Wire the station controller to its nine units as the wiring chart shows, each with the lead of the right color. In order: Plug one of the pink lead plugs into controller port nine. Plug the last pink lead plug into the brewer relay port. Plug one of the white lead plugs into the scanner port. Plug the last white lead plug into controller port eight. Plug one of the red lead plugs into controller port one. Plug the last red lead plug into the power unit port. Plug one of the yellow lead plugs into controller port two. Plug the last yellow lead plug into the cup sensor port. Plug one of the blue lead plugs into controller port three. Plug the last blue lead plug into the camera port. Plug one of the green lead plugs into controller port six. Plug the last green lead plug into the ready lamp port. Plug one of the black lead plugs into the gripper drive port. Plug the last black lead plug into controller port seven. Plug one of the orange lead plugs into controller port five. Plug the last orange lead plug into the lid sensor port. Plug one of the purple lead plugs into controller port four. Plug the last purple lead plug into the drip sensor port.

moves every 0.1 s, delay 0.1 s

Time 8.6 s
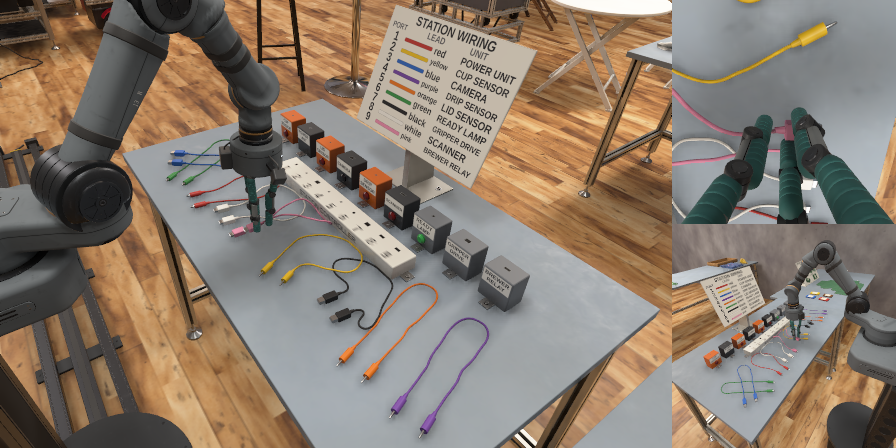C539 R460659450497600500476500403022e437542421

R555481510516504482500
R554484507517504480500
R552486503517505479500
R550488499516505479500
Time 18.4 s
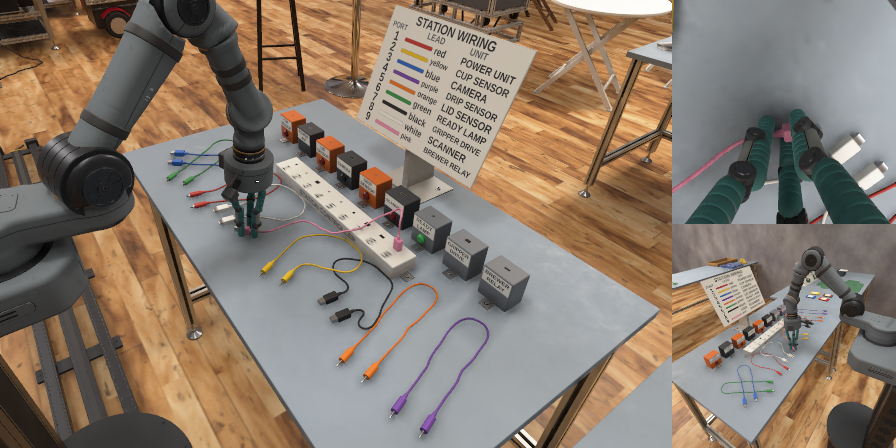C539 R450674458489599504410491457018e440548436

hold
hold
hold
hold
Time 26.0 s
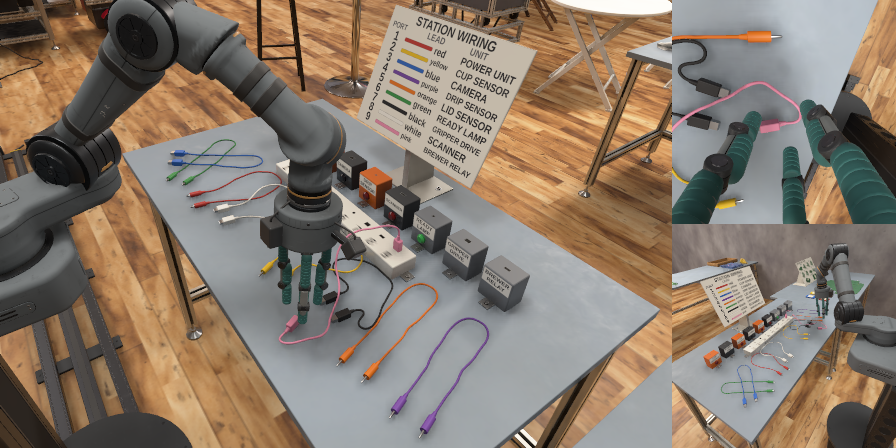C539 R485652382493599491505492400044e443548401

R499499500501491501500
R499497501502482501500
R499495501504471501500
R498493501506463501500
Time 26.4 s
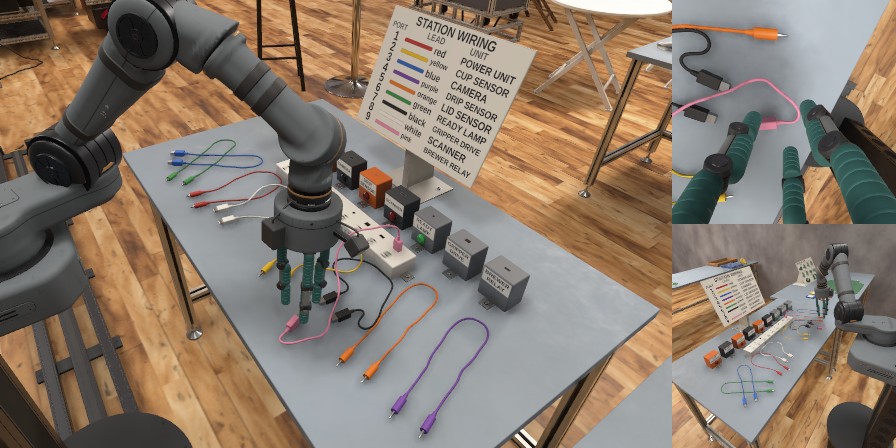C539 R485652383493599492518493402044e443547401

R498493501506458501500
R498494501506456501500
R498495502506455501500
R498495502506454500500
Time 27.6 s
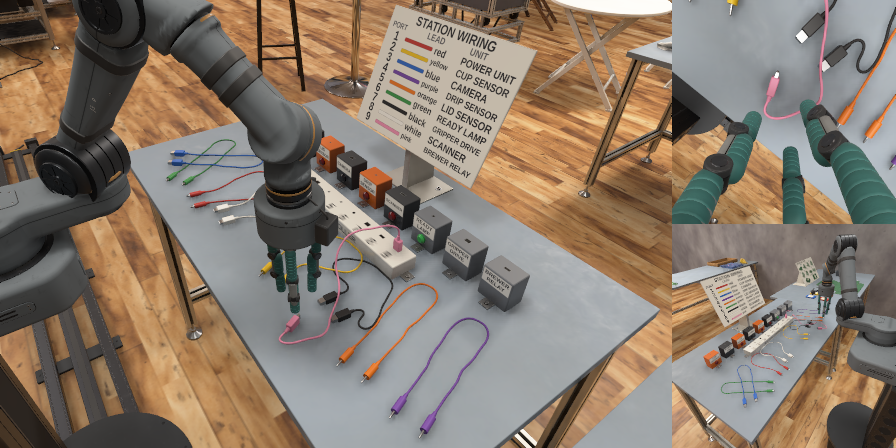C539 R482648385501600504577497563044e437538395

R498505501502454495500
R498506501501455495500
R498506501501458495500
R498505502501463495500
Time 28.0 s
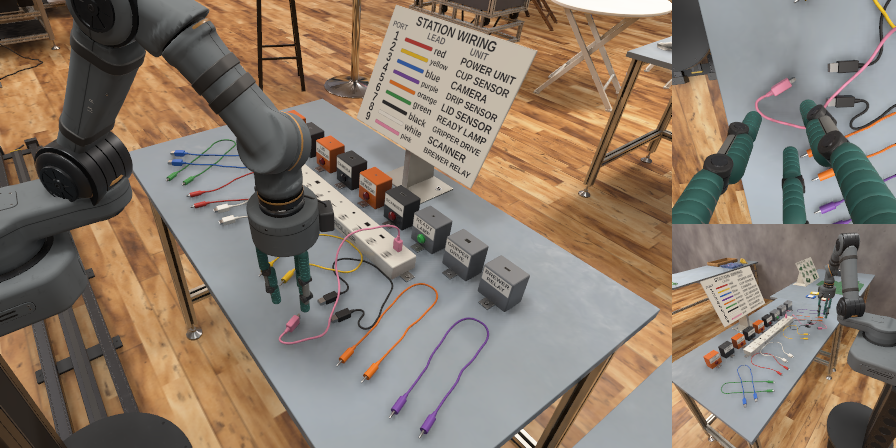C539 R482650385504600508528492596044e437537393

R498504501500471496500
R499503501500480497500
R500502500500489499500
hold
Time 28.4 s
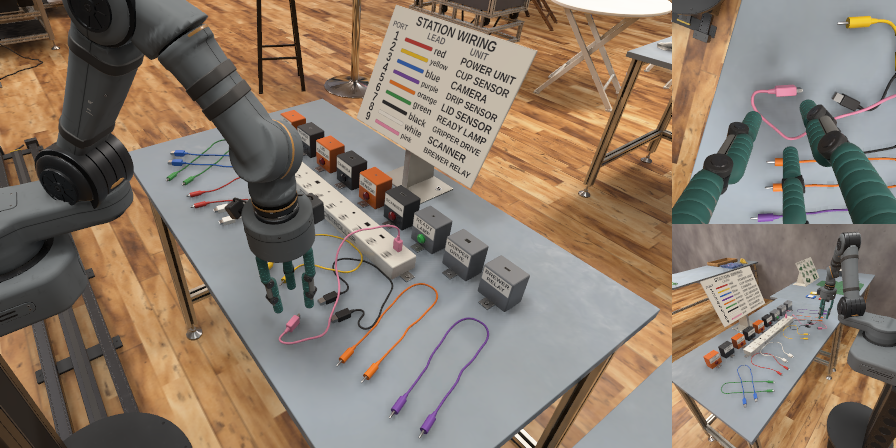C539 R481652385506599510483491598044e437537391

hold
hold
R499502501501511501489
R498504501501522502500
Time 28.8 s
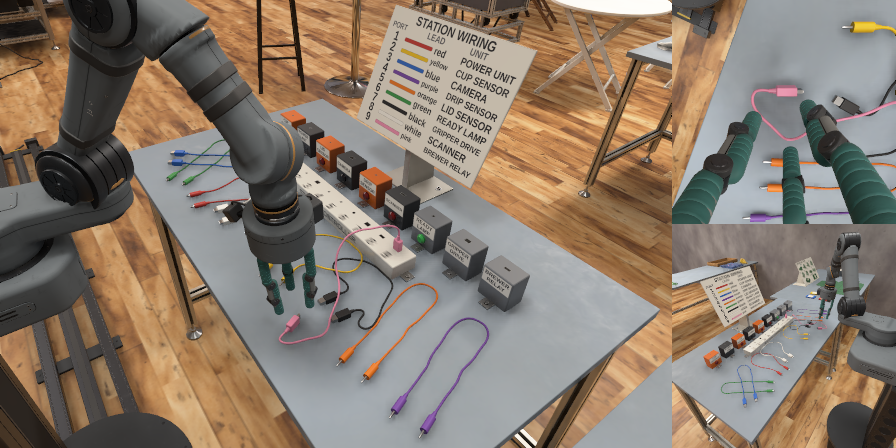C539 R481652385506599510481491598044e438537391

R497505501502532503500
R497506502502538504500
R497507502502541504500
R497507501502541504500
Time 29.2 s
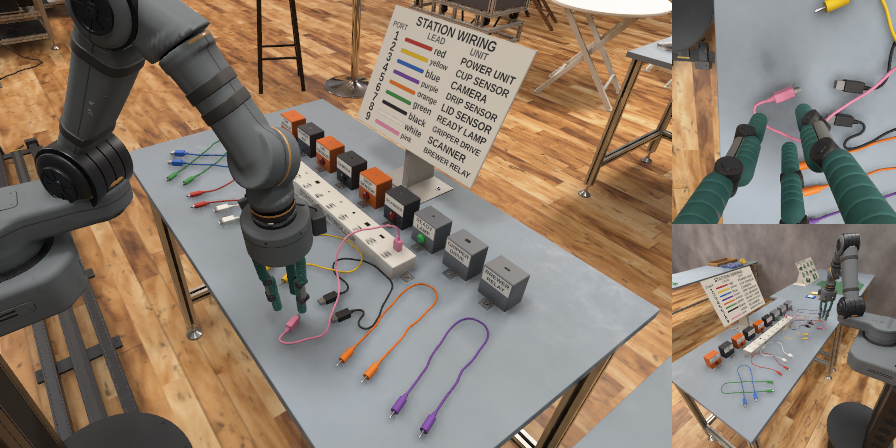C539 R480654386506599510524488596033e438538391

R496507502502541504500
R496506501502541504500
R496506502503541504500
R497507502503541504500
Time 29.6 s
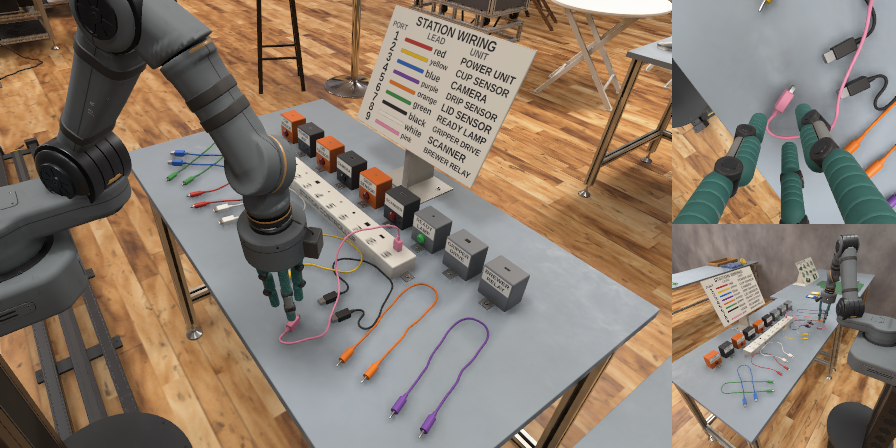C539 R478657387506599511581489558033e438540392

R497508501502541504500
R497508501502541504500
R497509502502541504500
R497513502502539504500
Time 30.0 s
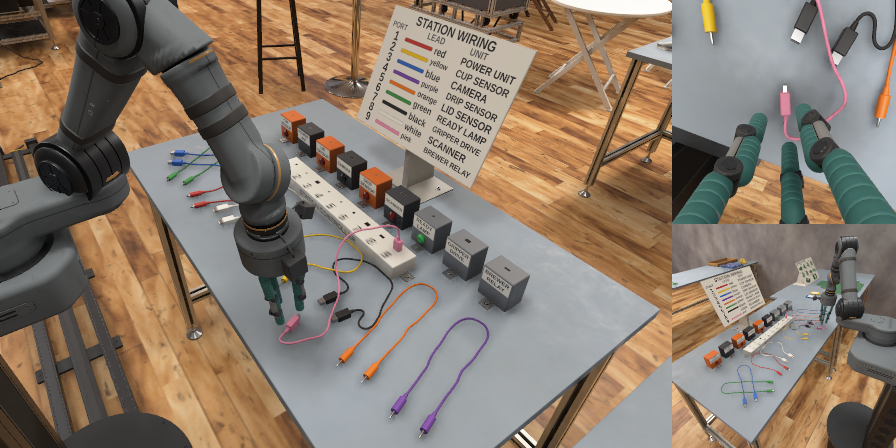C539 R477660387507599511599492507033e439541392

R499520503501526503500
R500525503501512502500
R501522503500504500500
R501516502
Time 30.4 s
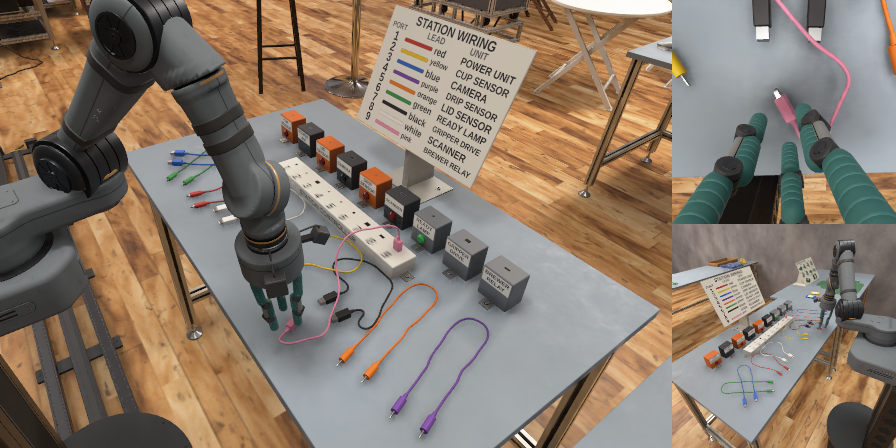C539 R477670388506599511594498467033e444547391

R501510501
R502505500500500500467
R502502499
hold
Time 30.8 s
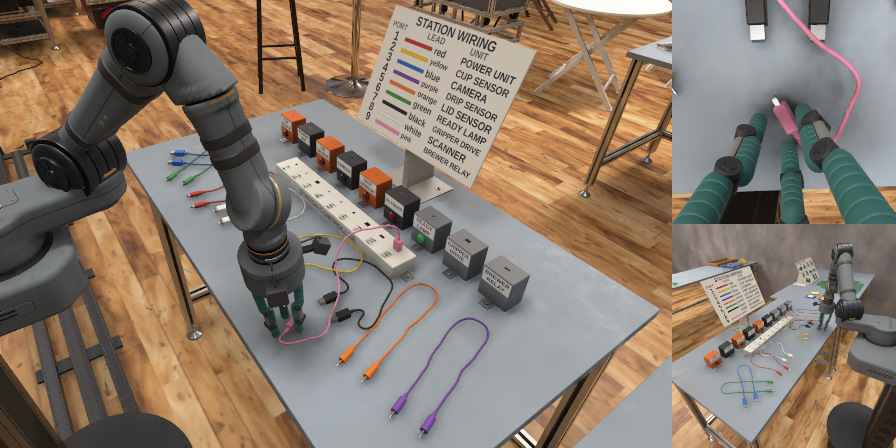C539 R477673389507599510594497466033e446549391

hold
hold
hold
hold
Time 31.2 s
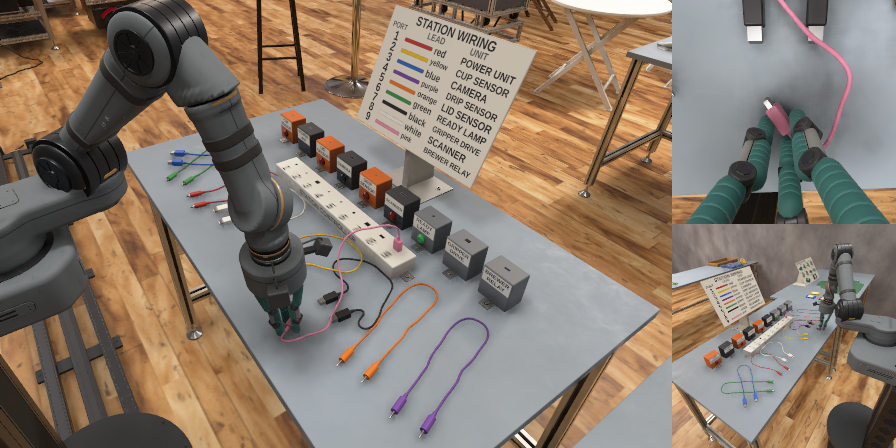C539 R477674388507599510594497466018e446549391

hold
hold
hold
R500491499500498500500
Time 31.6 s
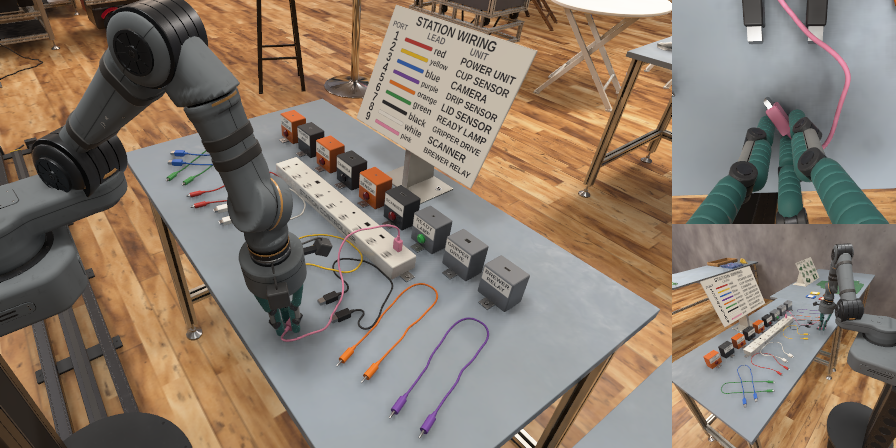C539 R477674388507599510594497466017e446549391

R499482497500494500500
R497479489500481500500
R495482481500467500500
R495487477501459500500
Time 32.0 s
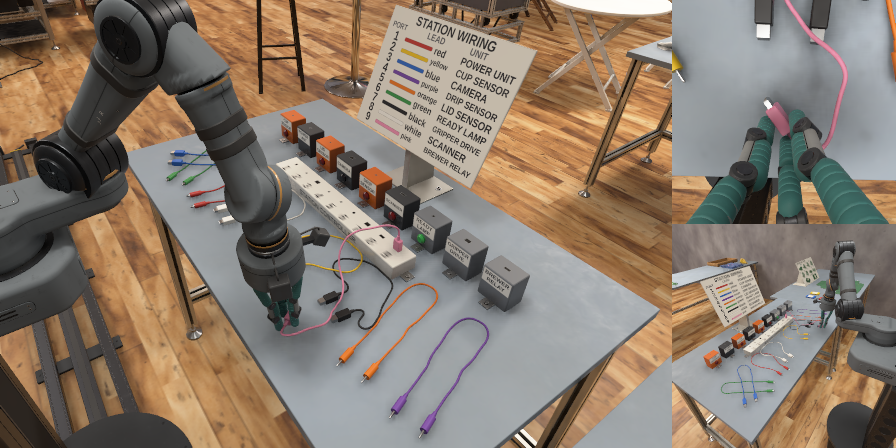C539 R477668387506599511598496479017e443545390

R494491476501457501500
R493493476500456501500
R493494476500456500500
R494496478500456500500
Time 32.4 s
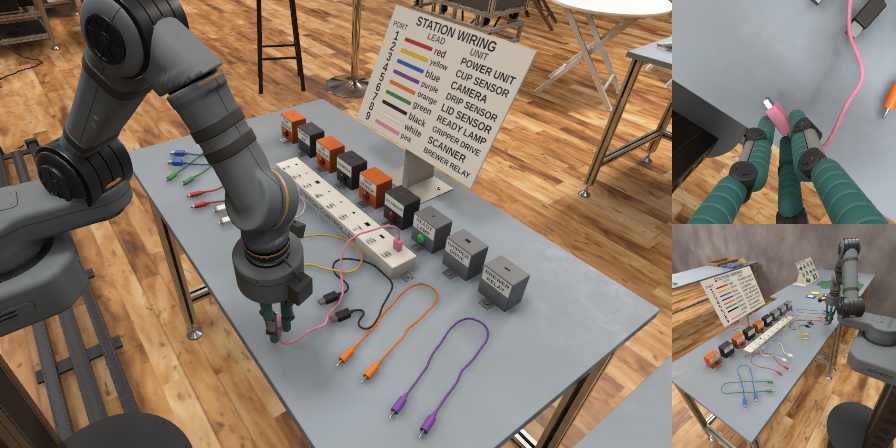C539 R474662375497599512587497549017e443543382

R494497479500455500500
R494499480500456500500
R494499481500456500500
R493500482500456500500
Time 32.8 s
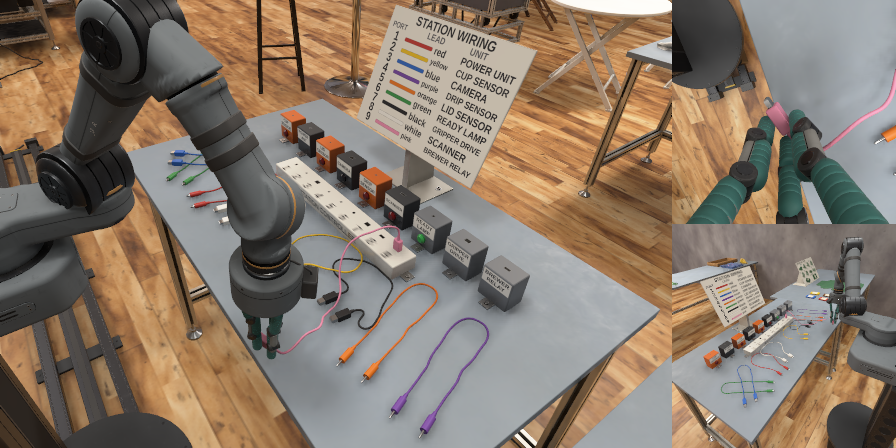C539 R471661366491599507538497592017e445543378

R493501482500456500500
R493501483500456500500
R492501483500456500500
R491502483500456500500
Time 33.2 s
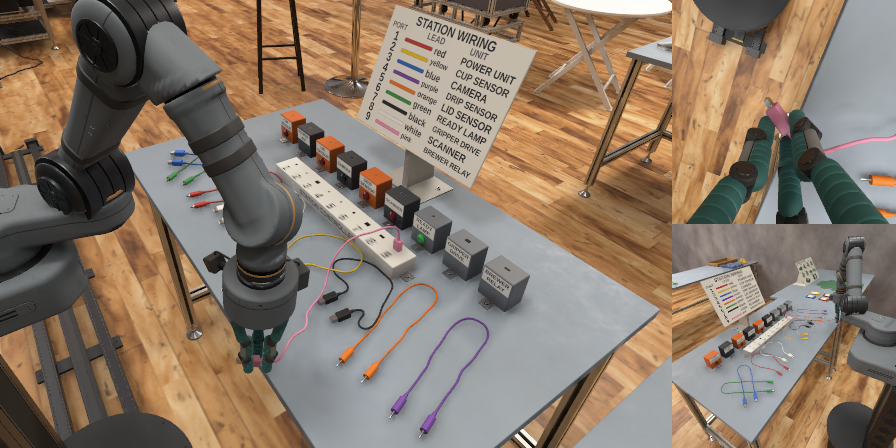C539 R468662359488599501481497598017e445542375

R491503483500456500500
R491503484500458500500
R492502486500461500500
R493502488500466500500e494498497
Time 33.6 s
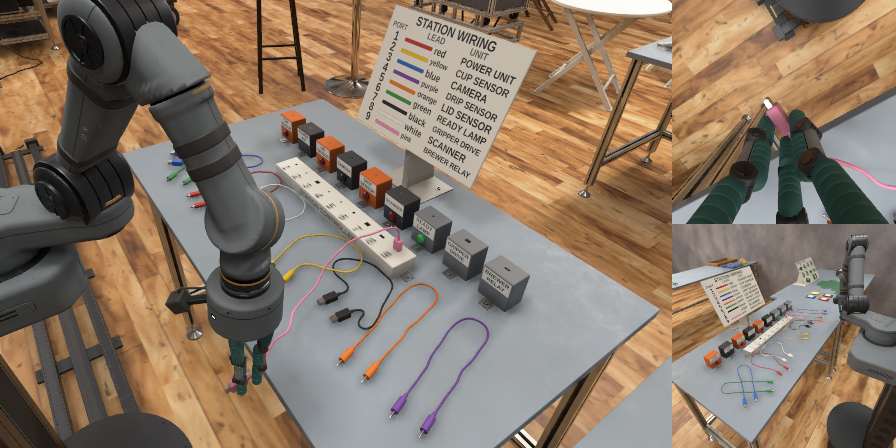C539 R464663352491599493425497566017e443540373

R494502490500471500500
R495502493499479500500
R497501494499485500500
R498500496500492501500
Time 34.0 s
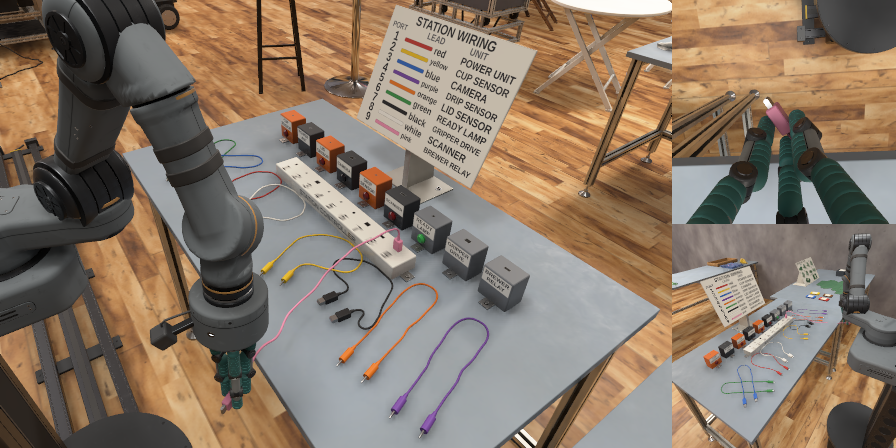C539 R461664347495599489403498526017e440539371

R499500499
hold
hold
hold
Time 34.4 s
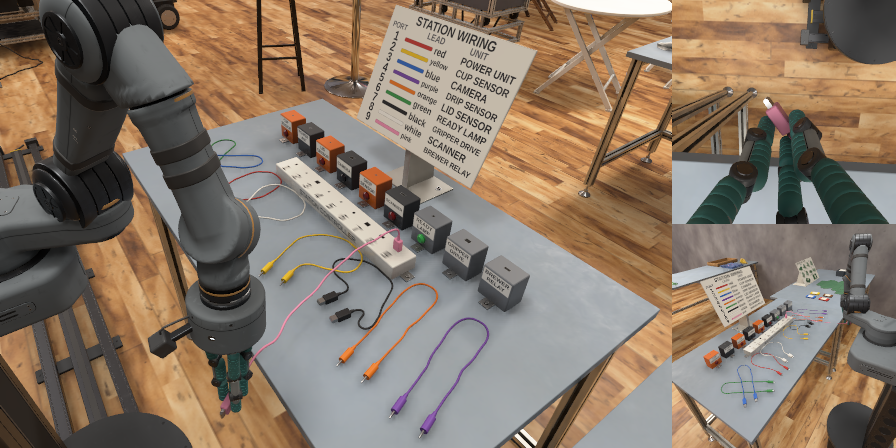C539 R461664347495599489402497521017e441540370

R501499502502502504500
R501498505505503508500
R503498509509505514500
R504498512511506518500
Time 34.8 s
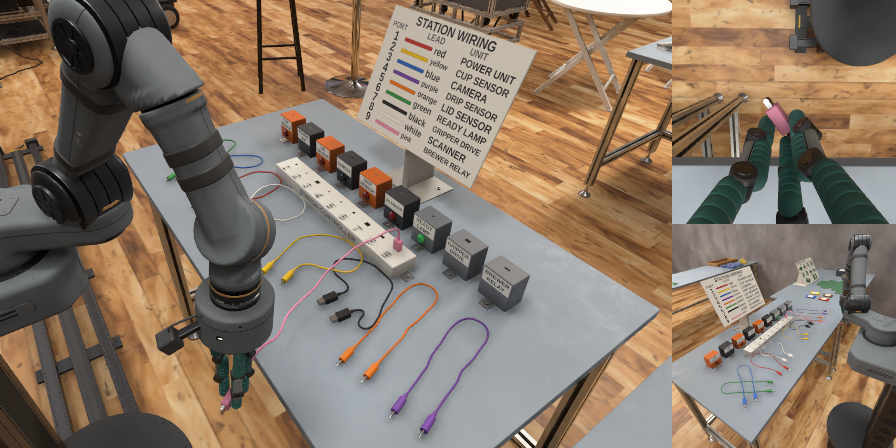C539 R461663349483598497405484525017e445542368

R504497513512507519500
R504497514513507519500
R504497515513508519500
R505497517513508519500
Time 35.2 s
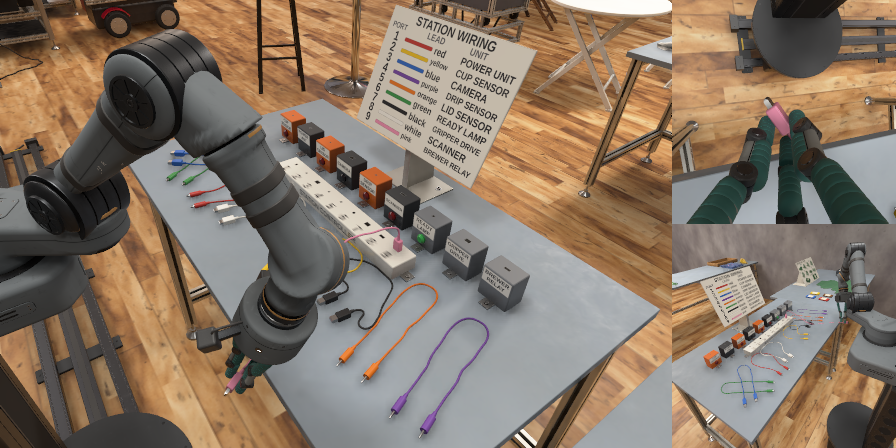C539 R463662354459590515415456528017e455551362

R507498522512509518500
R509499527511511516500
R511503534508511510500
R512507539504511504500
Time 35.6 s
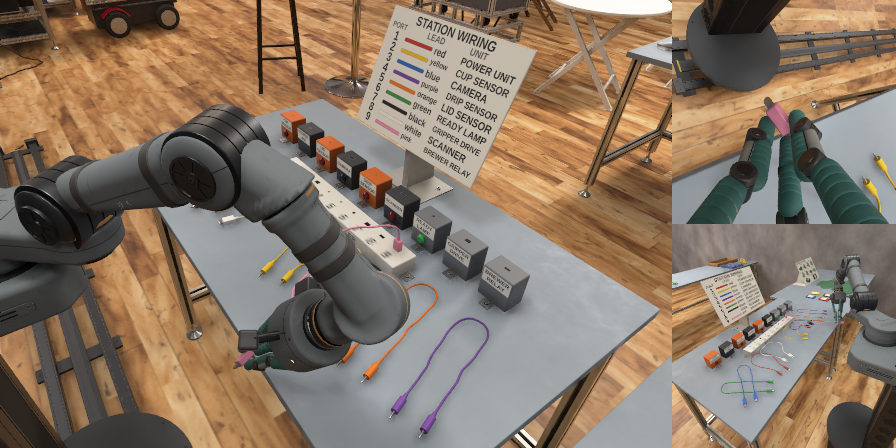C539 R468661366442572537434431530017e469570355

R513509542501510501500
R513510540500510500500
R512514531500508499500
R510518521500505499500
